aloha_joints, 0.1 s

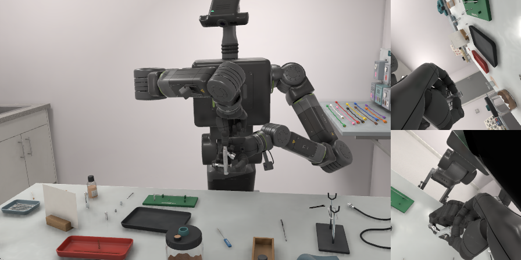R joints 96 8 -90 56 131 -114 -114, 437 -36 220, -6 0 -100, -99 14 6, 0, tips 17 38 107, 19 51 108, 7 43 68, -10 41 61, -21 40 55. L joints 27 25 -45 122 38 -39 -78, 446 -44 151, 91 -33 -24, 34 94 0, 0, tips 18 -35 106, 19 -55 108, 7 -45 63, -10 -43 56, -22 -42 51. Torso joints 371. Base. Camera 1378 -68 502, -97 -5 -24, -4 100 -4
[0.469, 0.442, -0.793, 2.123, 0.655, -0.673, -1.358, 0.00, 0.018, -0.035, 0.106, 0.019, -0.055, 0.108, 0.007, -0.045, 0.063, -0.010, -0.043, 0.056, -0.022, -0.042, 0.051, 1.682, 0.143, -1.573, 0.984, 2.281, -1.993, -1.993, 0.00, 0.017, 0.038, 0.107, 0.019, 0.051, 0.108, 0.007, 0.043, 0.068, -0.010, 0.041, 0.061, -0.021, 0.040, 0.055, 0.371, 0.000, 0.000, 0.000]

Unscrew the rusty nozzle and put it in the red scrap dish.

[0.470, 0.442, -0.792, 2.124, 0.655, -0.675, -1.357, 0.00, 0.019, -0.055, 0.094, 0.024, -0.034, 0.090, 0.007, -0.045, 0.063, -0.010, -0.042, 0.057, -0.022, -0.042, 0.051, 1.684, 0.131, -1.572, 0.981, 2.263, -2.013, -2.028, 0.00, 0.018, 0.041, 0.105, 0.020, 0.049, 0.106, 0.007, 0.043, 0.068, -0.010, 0.040, 0.061, -0.021, 0.040, 0.055, 0.371, 0.000, 0.000, 0.000]
